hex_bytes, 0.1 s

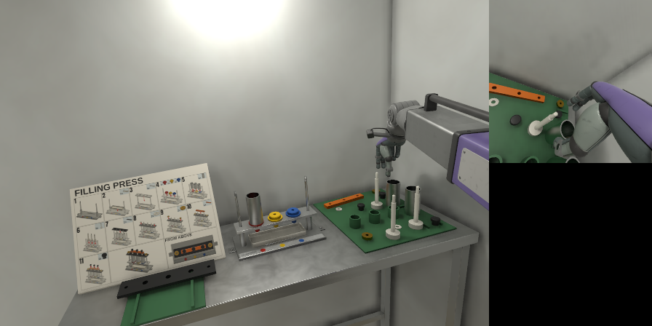R 431 352 869, -1 100 0, 16 0 99, 61, tips 15 9 122, 23 85 123, 6 85 123, -8 32 79, -18 32 70. Base. Camera 1366, -4 29 96, 99 14 0

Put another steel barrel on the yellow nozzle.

7B582086380080080058A800800800800800800800800800800800800800800800800800800
